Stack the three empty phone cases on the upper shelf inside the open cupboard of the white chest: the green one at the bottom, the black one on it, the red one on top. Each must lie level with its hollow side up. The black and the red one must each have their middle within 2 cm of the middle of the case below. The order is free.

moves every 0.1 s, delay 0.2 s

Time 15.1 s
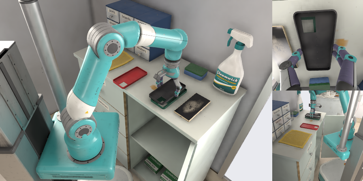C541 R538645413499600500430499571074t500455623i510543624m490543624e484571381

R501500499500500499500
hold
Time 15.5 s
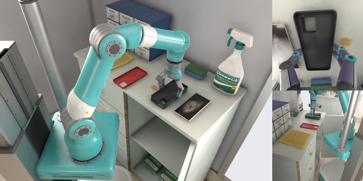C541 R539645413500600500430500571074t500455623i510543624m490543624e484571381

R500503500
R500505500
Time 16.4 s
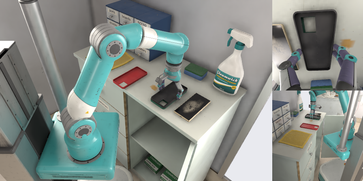C541 R539647413500600500430500571078t500452623i510545624m490545624e484572381

Rt500495500i500506500m500506500
hold
Ri500504500m500504500
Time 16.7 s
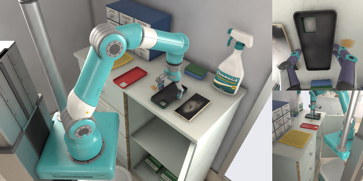C541 R539647413500600500430500571084t500449623i510548624m490548624e484572381

hold
hold
hold
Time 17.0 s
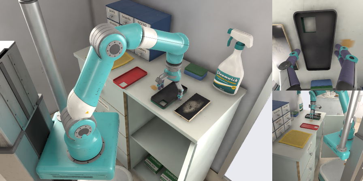C541 R539647413500600500430500571090t500447623i510551624m490551624e484572381

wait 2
R500494500
R499488501
R493484505
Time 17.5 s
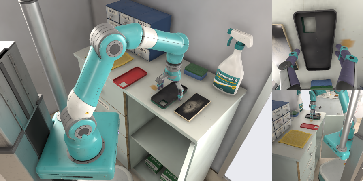C541 R539647413500600500430500571090t500447623i510551624m490551624e484572381

R486484510
R475490519
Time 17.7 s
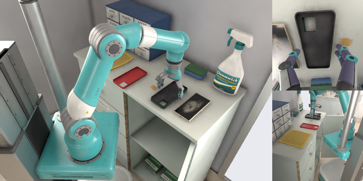C541 R539644413500600500430500571090t500447623i510551624m490551624e483571381

R465499527
R460504531
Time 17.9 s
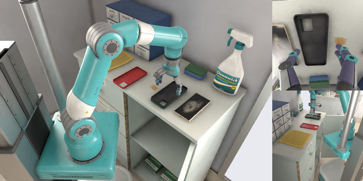C541 R535641416501600500430500571090t500447623i510551624m490551624e479570381

R459504531
R459504530500501501500
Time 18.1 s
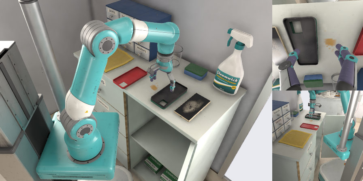C541 R524641424501600500429501571090t500447623i510551624m490551624e475569382

R460504530
R462504529
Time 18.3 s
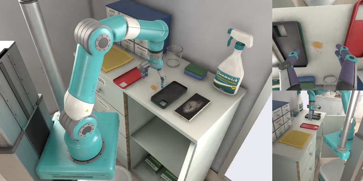C541 R518642428501600500430501571090t500447623i510551624m490551624e472568383

R465504526
R473503520
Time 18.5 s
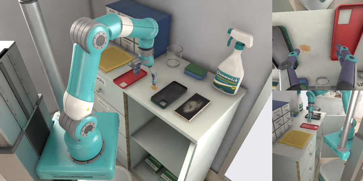C541 R509643435501600500430501572090t500447623i510551624m490551624e470568385

R482502515
R489501510
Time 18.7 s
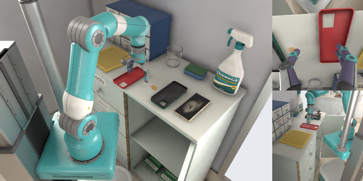C541 R502644440501600500430501572090t500447623i510551624m490551624e468568387

R493500506
R496500503
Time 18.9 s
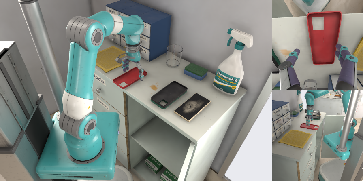C541 R498644442500600500430501572090t500447623i510551624m490551624e467568388

R498500501
hold
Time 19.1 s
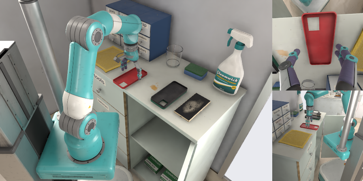C541 R497644443500600500430500572090t500447623i510551624m490551624e467568388

R499500500
hold
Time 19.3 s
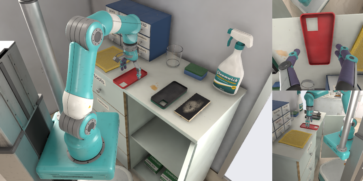C541 R497644444500600500430500572090t500447623i510551624m490551624e467568388

R500500500
R500501500
R500505500
R499509501
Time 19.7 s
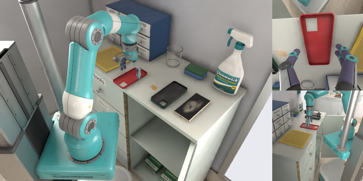C541 R497644444500600500430500572090t500447623i510551624m490551624e467568388

R499510501
R500510501
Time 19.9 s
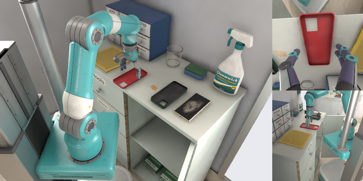C541 R496645444500600500430500572090t500447623i510551624m490551624e467569388

R500508500
R500505500
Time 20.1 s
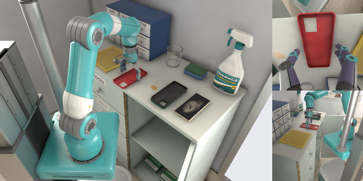C541 R496648444500600500430500572090t500447623i510551624m490551624e468569389

R500502500
hold
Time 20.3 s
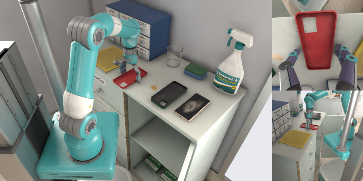C541 R496649444500600500430500572090t500447623i510551624m490551624e468569389

hold
Rt500505499i500497499m500497499
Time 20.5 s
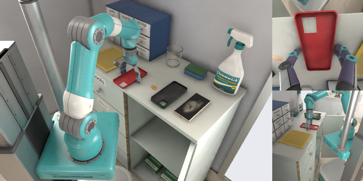C541 R496650444500600500430500572090t500447623i510551624m490551624e468569390

Rt500513499i500490499m500490499
Rt500512500i500489500m500489500
Rt500505500i500499500m500499500
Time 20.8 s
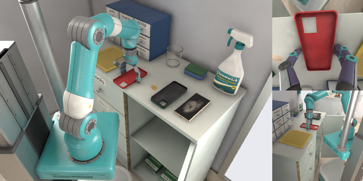C541 R496650444500600500430500572081t500453622i510548623m490548623e468569390

Rt500499501i500499501m500499501
Rt500504501i500496501m500496501
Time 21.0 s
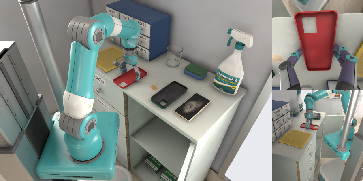C541 R496650444500600500430500572076t500455622i510546623m490546623e468569390

Rt500506501i500493501m500493501
hold
Rt500509500i500493500m500493500
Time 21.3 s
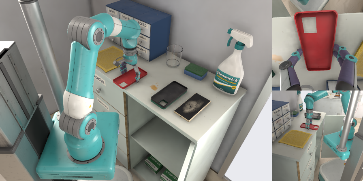C541 R496650444500600500430500572074t500456623i510544624m490544624e468569389

hold
Ri500493500m500493500
R500499500t500509500
R500494500
R500488499
R502481498
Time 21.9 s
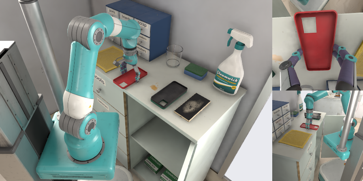C541 R496649444500600500430500572074t500456623i510544624m490544624e468569389

R506479495
R517485487
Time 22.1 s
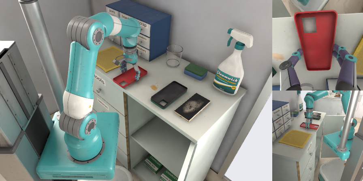C541 R496646444500600500430500572074t500456623i510544624m490544624e467568388

R529493478
R538498471
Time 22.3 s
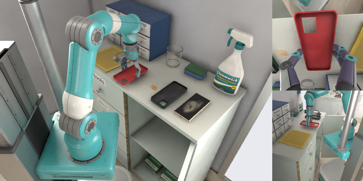C541 R498642442500600500430500571074t500456623i510544624m490544624e467568386

R541500468
R542500467
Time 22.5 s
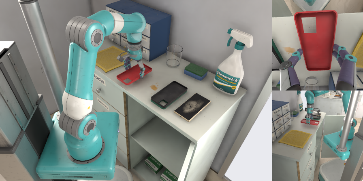C541 R505641437500600500430500571074t500456623i510544624m490544624e470568384

R542500467
R542500468
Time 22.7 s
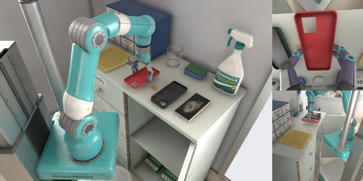C541 R514641431500600500430499572074t500456623i510544624m490544624e473568383

R540501470500499499500
R533503474
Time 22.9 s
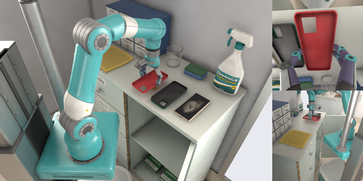C541 R523641424499600500430499572074t500456623i510544624m490544624e476569382

R525504480
R517504487
